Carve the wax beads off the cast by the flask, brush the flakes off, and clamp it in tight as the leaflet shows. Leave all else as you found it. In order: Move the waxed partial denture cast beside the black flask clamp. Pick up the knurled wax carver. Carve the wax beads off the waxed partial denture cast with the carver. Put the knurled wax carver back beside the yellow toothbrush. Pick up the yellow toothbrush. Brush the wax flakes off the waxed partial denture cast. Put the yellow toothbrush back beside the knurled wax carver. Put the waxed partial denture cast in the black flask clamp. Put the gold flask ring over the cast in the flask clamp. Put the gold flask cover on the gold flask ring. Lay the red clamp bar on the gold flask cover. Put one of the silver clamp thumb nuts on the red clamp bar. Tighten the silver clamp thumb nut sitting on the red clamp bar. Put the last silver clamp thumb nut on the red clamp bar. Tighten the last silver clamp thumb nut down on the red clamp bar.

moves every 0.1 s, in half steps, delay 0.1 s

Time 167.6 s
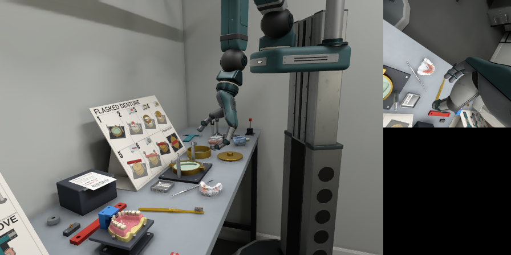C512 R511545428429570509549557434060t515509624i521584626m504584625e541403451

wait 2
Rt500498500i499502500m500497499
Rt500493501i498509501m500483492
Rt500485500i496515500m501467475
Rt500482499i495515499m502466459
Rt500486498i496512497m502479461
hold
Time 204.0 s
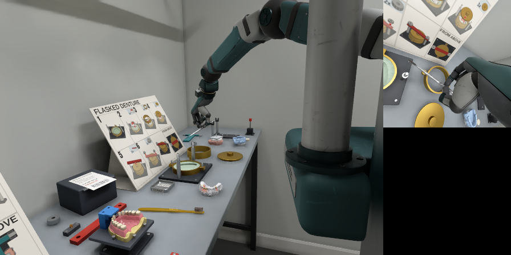C512 R512555502518598488446520582000t518537606i519553608m507545563e556468411

R514514539509542525500
R516520539508542527500
R516534537508540527500
R516548533507536524500
R512560527505528520500
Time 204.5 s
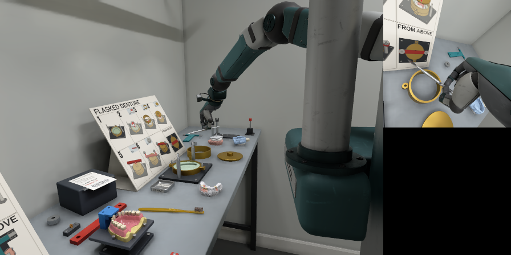C512 R515563512491599493477505597000t518537606i519553608m507545563e559472415

R507566518505518514500
R504560508
R502548500502502502500
R502528500
hold
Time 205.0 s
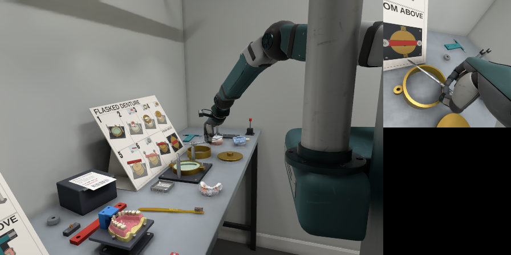C512 R516577515484599496485502599000t518537606i519553608m507545563e559481417

hold
hold
R500512500
R500524500
R500526498
